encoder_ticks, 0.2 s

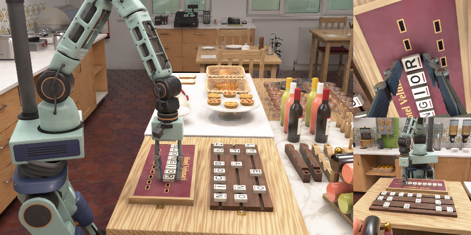R joints 7 28 -24 127 24 28 58, 361 -181 39, 0 -1 -100, -95 31 0, 47. Torso joints 403. Base. Camera 131 -1329 629, 21 92 -33, 97 -22 -1
2127,2371,1769,3496,2319,2372,2706,47,403,0,0,2048

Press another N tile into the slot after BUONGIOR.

2111,2353,1751,3490,2301,2398,2722,47,403,0,0,2048
